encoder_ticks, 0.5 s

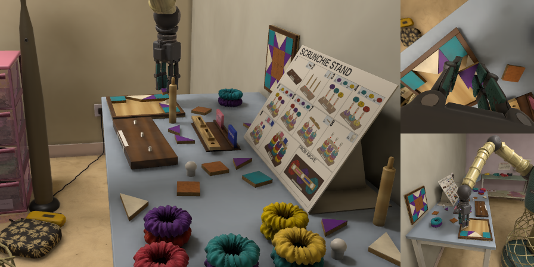R joints 121 -4 33 82 -36 -49 24, 804 101 70, 1 0 -100, 40 -92 0, 34. Torso joints 608. Base. Camera 110 -1238 474, 49 79 -36, 85 -52 3
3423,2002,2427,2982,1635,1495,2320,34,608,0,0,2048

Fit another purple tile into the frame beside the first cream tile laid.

3401,1990,2443,2980,1611,1499,2285,30,608,0,0,2048
